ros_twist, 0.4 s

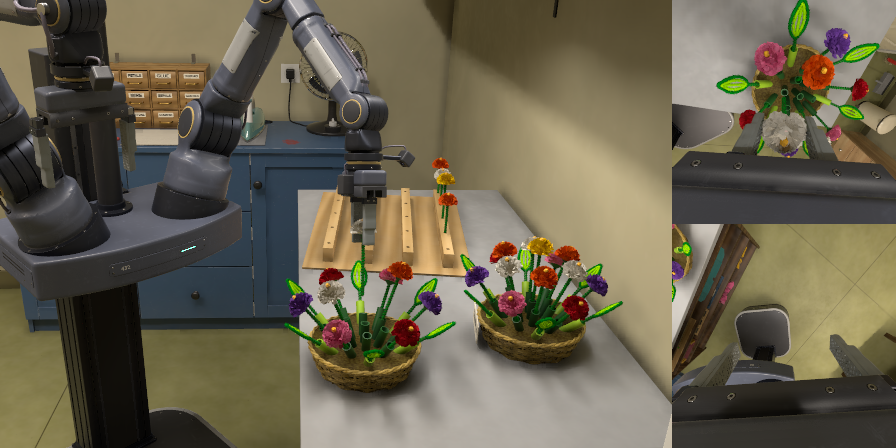R 390 -217 1203, 0 0 -100, 0 -100 0, 110. L 518 219 1018, 24 -21 -95, 86 -40 30, 47. Base. Camera 1312 -613 1512, -67 64 -38, 69 73 2

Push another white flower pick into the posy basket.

right_twist: {linear: {x: 0.000, y: 0.000, z: 0.000}, angular: {x: 0.00, y: 0.00, z: 0.00}}
right_gripper: {position: 0.110}
left_twist: {linear: {x: 0.006, y: -0.006, z: -0.031}, angular: {x: 0.00, y: -0.02, z: 0.00}}
left_gripper: {position: 0.038}
cmd_vel: {linear: {x: 0.000, y: 0.000}, angular: {z: 0.000}}
